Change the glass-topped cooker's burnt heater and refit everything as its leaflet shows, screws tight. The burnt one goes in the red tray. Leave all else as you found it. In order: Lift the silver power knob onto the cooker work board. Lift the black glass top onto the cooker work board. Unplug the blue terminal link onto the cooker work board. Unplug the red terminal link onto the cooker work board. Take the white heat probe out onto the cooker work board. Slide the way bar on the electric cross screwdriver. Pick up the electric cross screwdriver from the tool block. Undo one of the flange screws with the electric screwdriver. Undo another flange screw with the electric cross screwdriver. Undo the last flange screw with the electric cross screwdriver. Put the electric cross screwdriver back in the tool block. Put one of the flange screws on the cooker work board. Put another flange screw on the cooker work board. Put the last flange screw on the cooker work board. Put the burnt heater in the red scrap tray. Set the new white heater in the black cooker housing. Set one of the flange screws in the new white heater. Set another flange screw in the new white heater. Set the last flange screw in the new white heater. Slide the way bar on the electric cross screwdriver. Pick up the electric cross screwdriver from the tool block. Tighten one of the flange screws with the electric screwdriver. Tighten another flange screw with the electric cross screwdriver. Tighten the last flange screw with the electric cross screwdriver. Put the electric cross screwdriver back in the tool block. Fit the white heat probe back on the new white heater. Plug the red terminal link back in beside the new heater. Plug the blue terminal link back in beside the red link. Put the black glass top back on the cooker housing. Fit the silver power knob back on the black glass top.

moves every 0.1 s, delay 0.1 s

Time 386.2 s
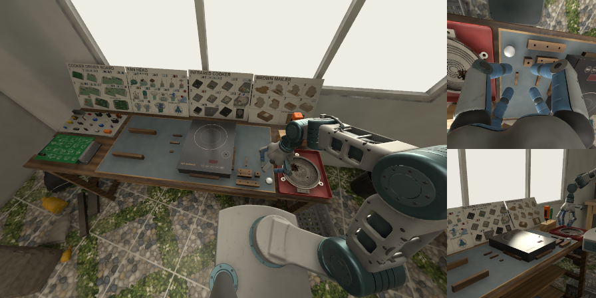C555 R555656335489599506431488571056t500462658i538500658m500538657r462500658e576553272 E503555

R510511487496507493500
R509519487496506494500e498500509
R506526491497505496500
R504529495498503497500
R501527497
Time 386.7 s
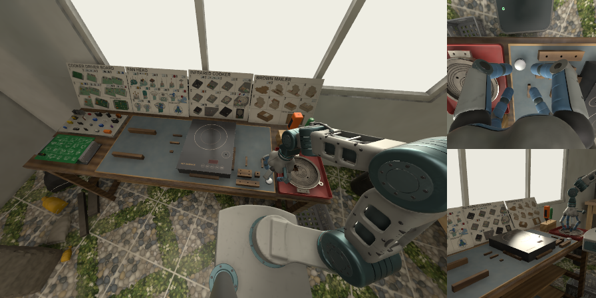C555 R559665328499600500439499579056t500462658i538500658m500538657r462500658e576552274 E503555

R500523499
R501514500
hold
hold
R500500500
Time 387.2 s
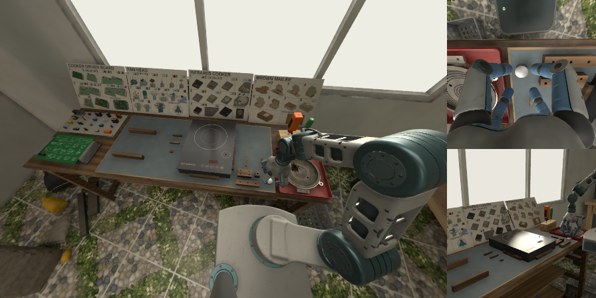C555 R560673328500600500439500579056t500462658i538500658m500538657r462500658e574555281 E503555

hold
R500506500
R499516499
R499523499
R500524500
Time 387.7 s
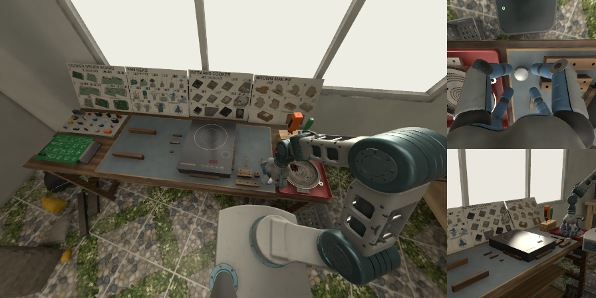C555 R559678328500600500439500579056t500462658i538500658m500538657r462500658e573556283 E503555

R500517500
R500508500
hold
hold
Rt500505500i494500500m500496500r506500500
hold
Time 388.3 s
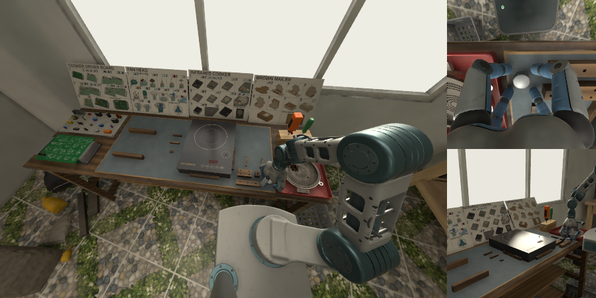C555 R560684327500600500439500579056t500462658i538500658m500537657r462500658e572559288 E503555

Rt500505500i494500500m500496500r506500500
Rt500505500i494500500m500496500r506500500
Rt500505500i494500500m500496500r506500500
Rt500505500i494500500m500496500r506500500
Rt500505500i494500500m500496500r506500500
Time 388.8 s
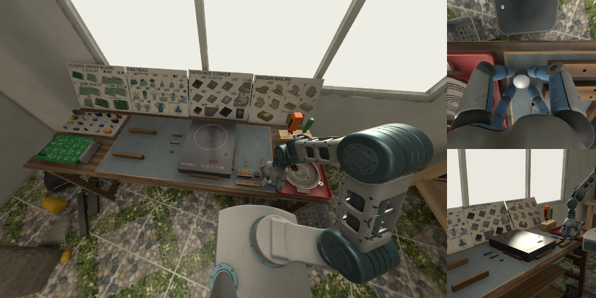C555 R560684327500600500439500579042t500470658i529500658m500532657r470500658e572559288 E503555

Rt500505500i494500500m500496500r506500500
Rt500505500i494500500m500496501r506500500
Rt500500499i499500499m500496500r501500499
Rt500499499m500495500
Rm500494500
